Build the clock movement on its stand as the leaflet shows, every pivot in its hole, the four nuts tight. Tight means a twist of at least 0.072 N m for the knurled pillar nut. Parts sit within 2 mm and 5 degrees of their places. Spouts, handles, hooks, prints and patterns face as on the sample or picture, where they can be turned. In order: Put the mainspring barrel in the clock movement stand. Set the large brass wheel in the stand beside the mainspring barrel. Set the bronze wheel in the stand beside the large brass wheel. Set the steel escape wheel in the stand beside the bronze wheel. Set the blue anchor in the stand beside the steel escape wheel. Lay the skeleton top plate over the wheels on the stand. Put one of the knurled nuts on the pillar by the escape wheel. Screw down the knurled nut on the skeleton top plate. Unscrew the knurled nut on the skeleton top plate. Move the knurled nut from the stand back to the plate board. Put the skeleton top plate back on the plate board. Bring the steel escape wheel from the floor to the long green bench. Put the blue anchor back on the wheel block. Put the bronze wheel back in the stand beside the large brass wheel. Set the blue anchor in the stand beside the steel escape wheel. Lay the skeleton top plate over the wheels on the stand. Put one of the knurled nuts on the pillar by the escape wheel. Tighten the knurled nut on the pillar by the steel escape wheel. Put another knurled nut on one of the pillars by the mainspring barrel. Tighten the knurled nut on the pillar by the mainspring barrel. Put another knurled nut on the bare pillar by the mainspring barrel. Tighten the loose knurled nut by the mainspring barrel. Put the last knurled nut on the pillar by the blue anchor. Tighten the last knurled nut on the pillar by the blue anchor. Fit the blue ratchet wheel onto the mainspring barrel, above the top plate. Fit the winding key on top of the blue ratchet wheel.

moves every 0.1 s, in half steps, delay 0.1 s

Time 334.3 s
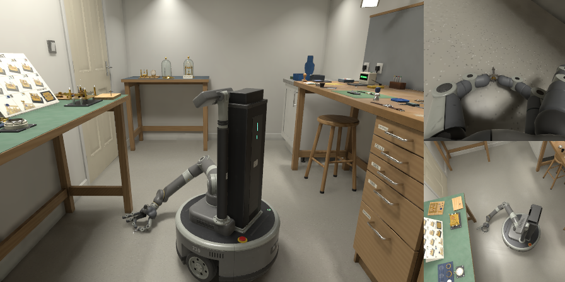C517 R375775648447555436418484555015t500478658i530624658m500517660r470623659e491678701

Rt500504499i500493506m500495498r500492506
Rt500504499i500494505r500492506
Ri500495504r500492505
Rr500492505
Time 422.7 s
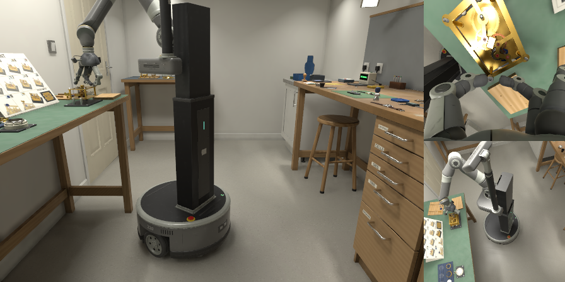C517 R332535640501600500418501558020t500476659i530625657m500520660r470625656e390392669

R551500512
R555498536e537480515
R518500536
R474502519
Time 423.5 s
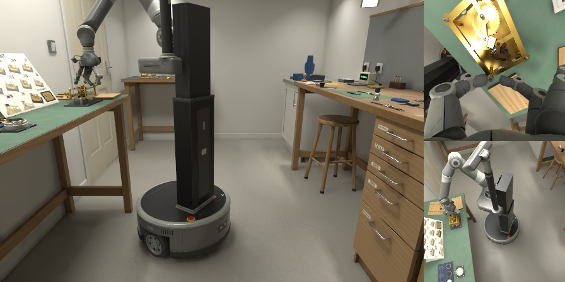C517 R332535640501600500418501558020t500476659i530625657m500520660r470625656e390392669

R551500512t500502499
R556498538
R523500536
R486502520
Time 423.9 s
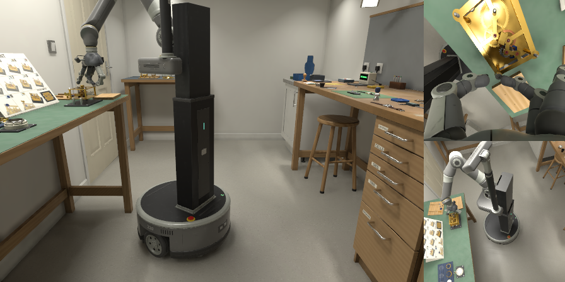C517 R341535644500600500418500558019t500479658i530625657m500521661r470625656e396388670

R470502495
R476504481t500499500
R489502483
hold
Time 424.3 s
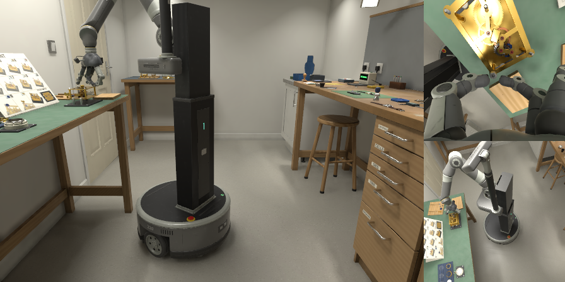C517 R336536642501600500418501558018t500479658i530625657m500520660r470625656e392391669

hold
hold
Rt500504500m500496500
Rt500505500m500495500
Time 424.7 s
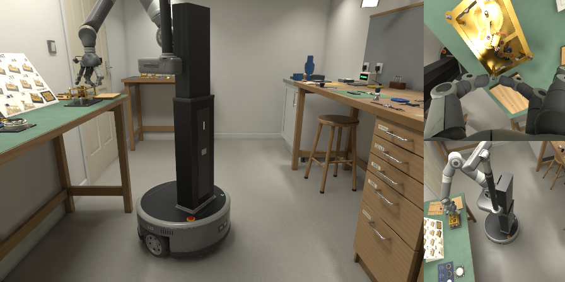C517 R336535642501600500418500558017t500479658i530625657m500519660r470625656e393390669

Rm500495500
Rt500499500m500495500
Rt500499500m500499500
Rt500505497i500498502m500492495r500496503
R500500500t500511494i500495505m500484490r500493506
Rt500514492i500492507m500479486r500493506
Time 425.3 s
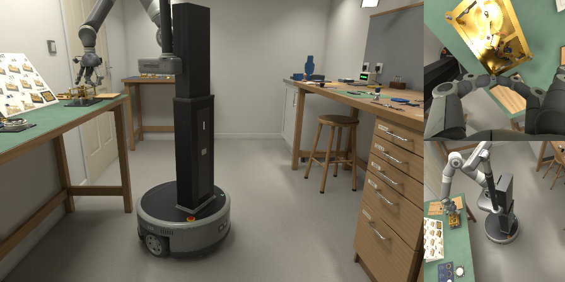C517 R336535642501600500418500558008t500481657i530624658m500513659r470623658e393390669

R500500500500506500500i500492507r500492506
R500500500500542500500t500514492i500492506m500479487r500492506e502498493
R500502500501582501500i500492506r500492506
R500502500501600501500i500493505r500492505
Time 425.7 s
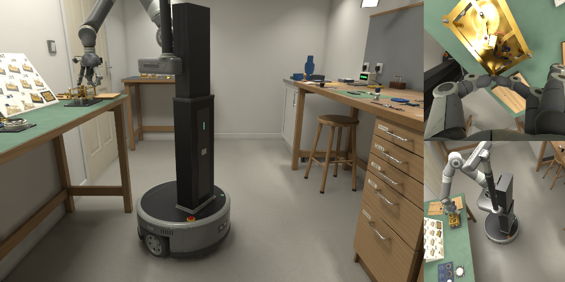C517 R336535642501600500433500575007t500482657i530614666m500513659r470613666e393390667

R499502501500602500500i500493504r500492505
R500502503500602500500i500496502r500492505
R500502503500602500500i500496502r500492505
R499502501500604500500i500494503r500492504e502496476
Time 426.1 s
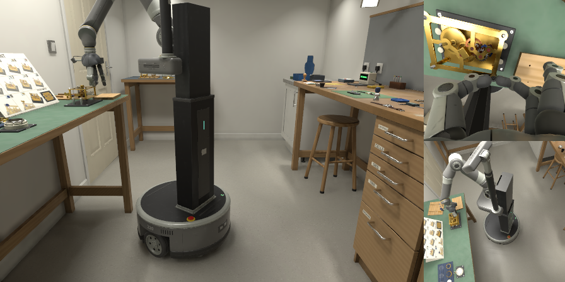C517 R336535642500600500505500600007t500482657i530606671m500513659r470604672e394388660

R499504501500596500500
R500504503500560500500i500494503
Rt500513493i500495503r500497501
hold
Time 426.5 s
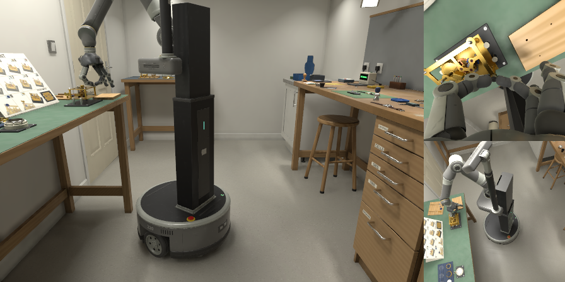C517 R336535642500600500557500582007t500482657i530600674m500513660r470597675e395388656

hold
R500500500
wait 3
Rt500508496m500486492
Rt500501499m500497499
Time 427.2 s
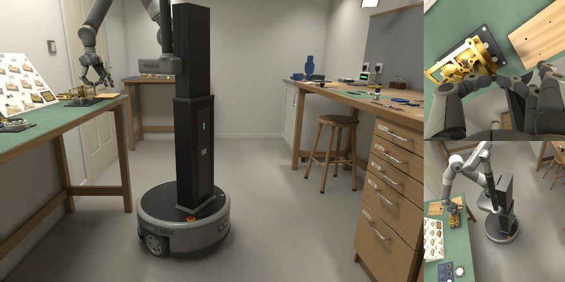C517 R336535642500600500557500582007t500483657i530597676m500513660r470595676e395388656

Rt500499500m500501500
Rt500497500m500503500
Rt500496500m500504500
Rt500496500m500504500
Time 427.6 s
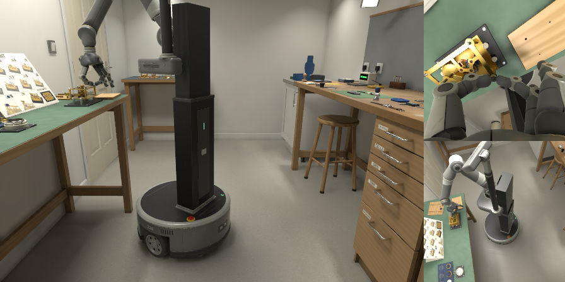C517 R336535642500600500557500582010t500481657i530597676m500515660r470595676e395388656

Rt500498500i500507496m500504500r500507497
Ri500515491r500518490
Rt500500501i500516490r500520488
Ri500516489r500518488
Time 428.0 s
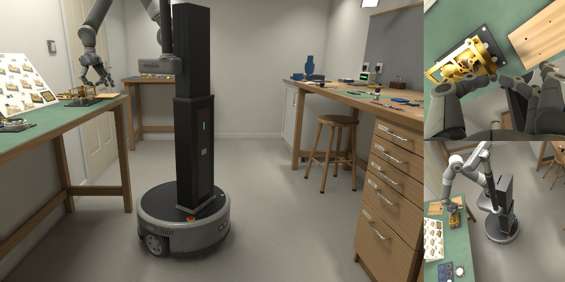C517 R336535642500600500557500582017t500478657i530606671m500519660r470606670e394388656

Ri500514489r500513491
Ri500510492r500509493
Ri500506495
R500496503t500499500i500503497
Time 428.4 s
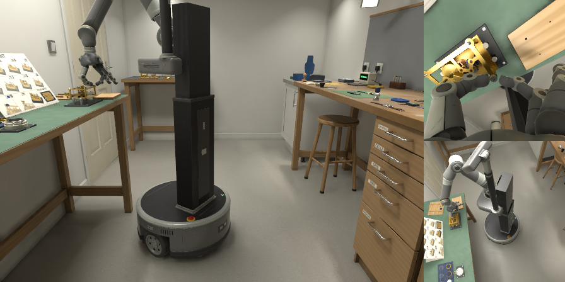C517 R336535642500600500557500582018t500478658i530622659m500520660r470623659e394388656

R500484503r500501499
R496476507500496500500r500501499
R481476521500484500500
R461482538501466499500i500501500
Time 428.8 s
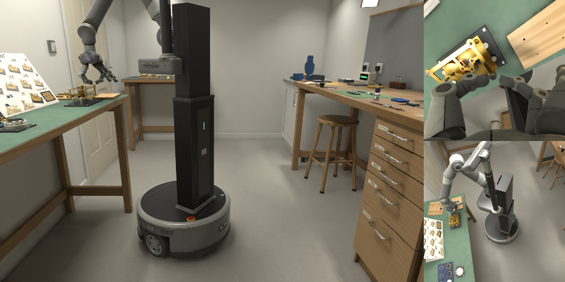C517 R335531643500600500554500584018t500478658i530624657m500520660r470624657e397386658

R438492557501448499500
R424500574501436499500
R415508582503428500500
R412512585501424501500
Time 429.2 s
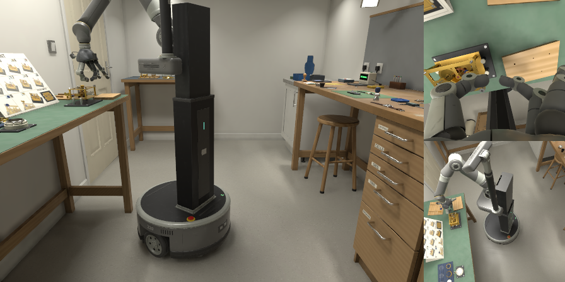C517 R321530657501600501515498599018t500478658i530625657m500520660r470624657e389393667

R412516585501424501500e454554567
R412522585501424501500e454560567
R418526582501426501500e455564560
R425530572503434503500e461562552
